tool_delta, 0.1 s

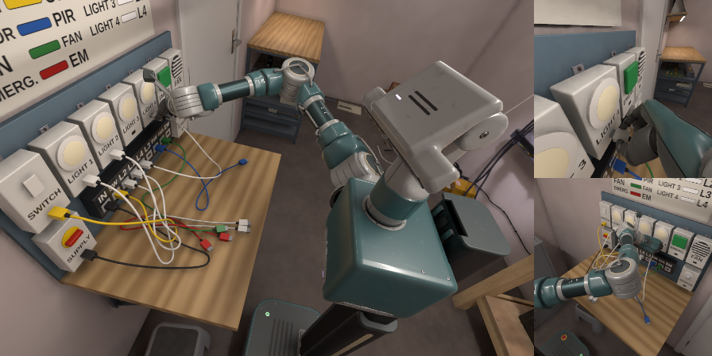R -284 485 714, -64 77 9, 6 -7 100, 5, tips 12 37 122, 14 68 126, 7 45 62, -10 43 56, -22 42 51. Base. Camera 738, 11 71 70, 99 -15 0

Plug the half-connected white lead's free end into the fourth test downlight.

R510490510501500498495t507530485i508461482m500500500r500500500l501499501 B501500501
